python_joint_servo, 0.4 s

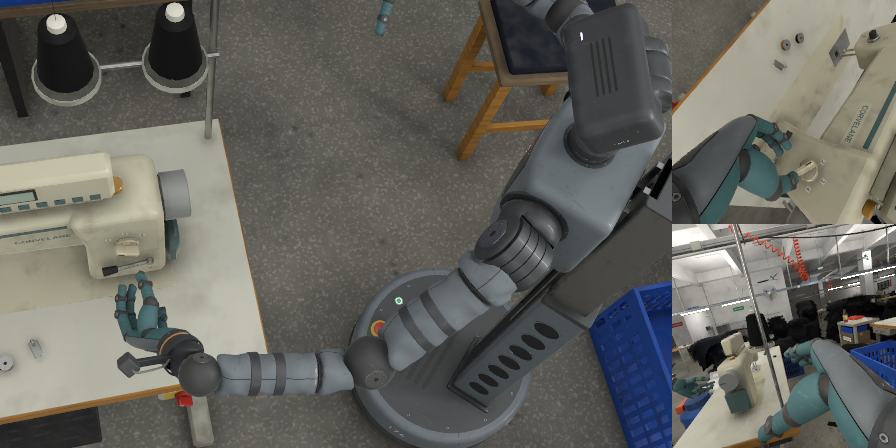R joints 35 48 -21 102 107 -44 9, 493 -94 1078, 1 89 -46, 88 21 42, 96, tips 15 -12 123, 21 106 124, 4 106 125, -13 107 122, -28 104 102. L joints 25 50 16 54 82 -70 78, 533 475 929, 73 -68 -7, -29 -40 87, 31, tips 15 -24 124, 24 -70 125, 6 -70 125, -10 -40 66, -22 -39 60. Torso joints 716. Camera 173 854 2374, 9 -41 -91, -84 -52 15
right.servo_j([0.609, 0.834, -0.360, 1.780, 1.863, -0.773, 0.157])
right.gripper.move(0.096)
right.move_thumb(0.015, -0.012, 0.123)
right.move_index(0.021, 0.106, 0.124)
right.move_middle(0.004, 0.106, 0.125)
right.move_ring(-0.013, 0.107, 0.122)
right.move_little(-0.028, 0.104, 0.102)
left.servo_j([0.442, 0.866, 0.271, 0.934, 1.425, -1.214, 1.368])
left.gripper.move(0.031)
left.move_thumb(0.015, -0.024, 0.124)
left.move_index(0.024, -0.070, 0.125)
left.move_middle(0.006, -0.070, 0.125)
left.move_ring(-0.010, -0.040, 0.066)
left.move_little(-0.022, -0.039, 0.060)
torso.move(0.716)

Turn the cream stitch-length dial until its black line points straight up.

right.servo_j([0.609, 0.833, -0.360, 1.779, 1.863, -0.774, 0.156])
left.servo_j([0.488, 0.830, 0.222, 0.947, 1.383, -1.184, 1.411])
left.gripper.move(0.027)
left.move_thumb(0.015, -0.027, 0.124)
left.move_index(0.024, -0.067, 0.125)
left.move_middle(0.006, -0.067, 0.125)
left.move_little(-0.021, -0.039, 0.060)
